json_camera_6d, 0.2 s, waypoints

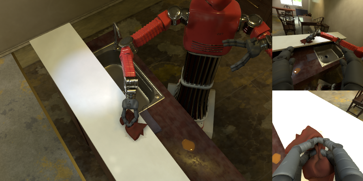R -36 187 1632, -4 98 21, -100 -5 7, 0, tips 19 -4 146, 18 5 147, -18 12 145, -18 -10 144. L 469 -177 1441, -90 29 32, -14 -90 41, 126, tips 18 74 147, 18 -74 147, -18 -74 147, -18 74 147. Camera 2606, -3 -53 -85
{"right": {"position": [-0.036, 0.187, 1.632], "rotation": [-0.082, 0.210, -0.974, -0.996, -0.053, 0.072], "gripper": 0.000, "thumb": [0.019, -0.004, 0.146], "index": [0.018, 0.005, 0.147], "middle": [-0.018, 0.012, 0.145], "ring": [-0.018, -0.010, 0.144]}, "left": {"position": [0.469, -0.177, 1.441], "rotation": [-0.402, -0.327, -0.855, -0.142, -0.900, 0.411], "gripper": 0.126, "thumb": [0.018, 0.074, 0.147], "index": [0.018, -0.074, 0.147], "middle": [-0.018, -0.074, 0.147], "ring": [-0.018, 0.074, 0.147]}}

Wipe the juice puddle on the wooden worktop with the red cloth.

{"right": {"position": [-0.062, 0.207, 1.624], "rotation": [-0.082, 0.215, -0.973, -0.996, -0.055, 0.072], "gripper": 0.000, "thumb": [0.019, 0.026, 0.126], "index": [0.018, -0.037, 0.114], "middle": [-0.018, -0.024, 0.121], "ring": [-0.018, 0.025, 0.121]}, "left": {"position": [0.468, -0.175, 1.441], "rotation": [-0.402, -0.327, -0.855, -0.142, -0.900, 0.412], "gripper": 0.126, "thumb": [0.018, 0.074, 0.147], "index": [0.018, -0.074, 0.147], "middle": [-0.018, -0.074, 0.147], "ring": [-0.018, 0.074, 0.147]}}
